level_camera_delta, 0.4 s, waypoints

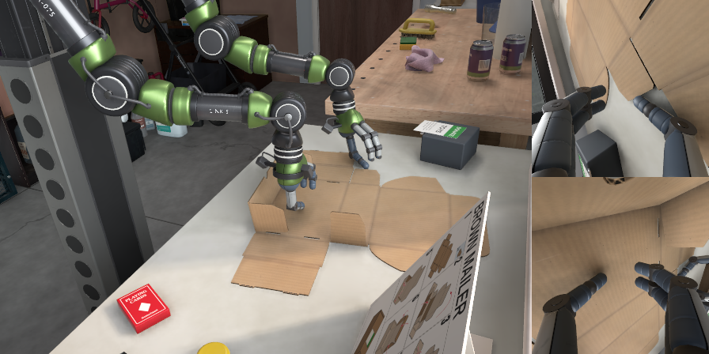R 42 575 931, 23 85 47, 38 -52 77, 38, tips 0 -27 145, 12 28 147, -12 28 147. L 222 574 1078, 34 64 -69, -28 77 58, 38, tips 0 27 145, 12 -28 146, -12 -28 146. Base. Camera 607, -4 49 87, 100 8 0

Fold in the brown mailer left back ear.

R498513499501500499531t500470502i500499499m500499500 L502496504500501500503t500501500i500500500m500500500 B500500500
